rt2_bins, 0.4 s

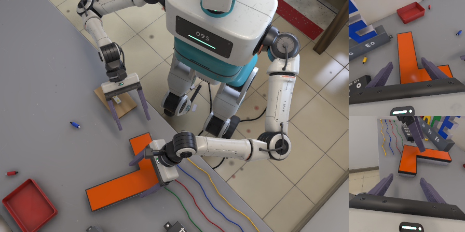R 444 -100 72, 47 60 -65, 79 -61 0, 96. L 613 32 96, 49 -37 -79, -61 -79 -1, 102. Base. Camera 737 238 1222, -31 -18 -93, -51 86 0

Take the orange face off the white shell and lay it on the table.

0 132 133 118 128 128 128 64 132 125 121 128 128 128 52 128 128 128
